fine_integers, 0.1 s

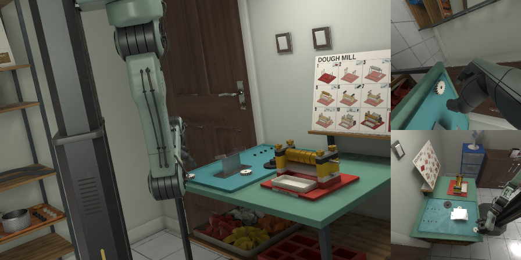R 214 503 835, 54 29 -79, -46 89 1, 32, tips 19 21 149, 20 91 150, 8 53 89, -13 48 80. Base. Camera -1 -1158 1300, 16 97 -20, 97 -19 -16
21378,50304,83494,-5922,24267,2136,3170,1921,2122,14860,1977,9140,15017,765,5266,8944,-1335,4836,7970,0,0,0

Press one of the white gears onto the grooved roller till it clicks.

20984,51033,82342,-6264,24101,2446,3199,1920,2097,14862,1902,9158,15027,759,5269,8981,-1336,4823,7998,1,0,1
